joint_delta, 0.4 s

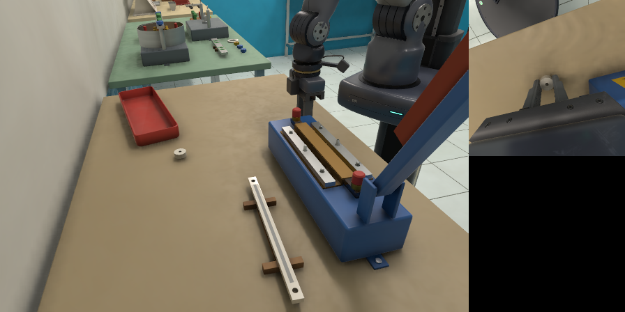R joints 13 33 119 0 28 -165, 356 -69 17, -1 0 -100, 48 87 0, 25. Torso joints 496. Base. Camera 983 391 399, -54 -65 -54, -74 67 -5

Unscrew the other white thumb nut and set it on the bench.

R498502503498492503510 B500500500
